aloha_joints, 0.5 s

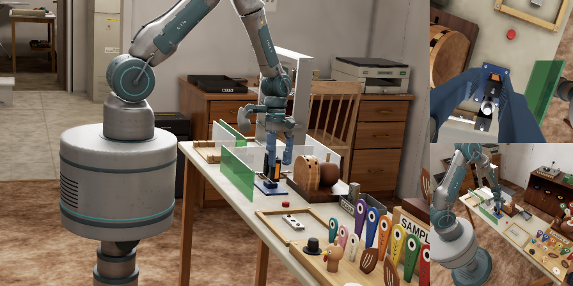R joints 19 37 118 -23 29 -68, 458 -196 104, -8 -17 -98, -93 36 2, 34. Torso joints 204. Base. Camera -861 -1468 658, 62 74 -26, 78 -63 7
[0.331, 0.646, 2.053, -0.399, 0.500, -1.183, 0.38, 0.204, 0.000, 0.000, 0.000]

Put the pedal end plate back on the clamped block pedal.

[0.331, 0.623, 2.059, -0.388, 0.516, -1.198, 0.40, 0.204, 0.000, 0.000, 0.000]
